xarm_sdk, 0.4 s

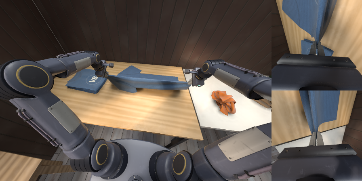R 567 -312 189, 43 0 -90, 90 0 43, 4. L 566 317 188, 42 0 -91, -91 0 -42, 5. Base. Head 8 50. Camera 49 11 656, 64 9 -77, 14 -99 0
right.set_servo_cartesian([566.7, -312.4, 188.9, 154.8, 0.1, 90.2])
right.set_gripper_position(28)
left.set_servo_cartesian([566.0, 317.0, 187.5, -154.9, 0.0, -90.2])
left.set_gripper_position(39)
base.move(0.0, 0.0, 0.0)
head.move(8.1, 49.9)

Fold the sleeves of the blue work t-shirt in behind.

right.set_servo_cartesian([518.4, -312.7, 139.1, 154.9, 0.2, 90.2])
right.set_gripper_position(0)
left.set_servo_cartesian([517.5, 317.2, 138.4, -155.1, 0.0, -90.2])
left.set_gripper_position(54)
head.move(7.9, 49.9)
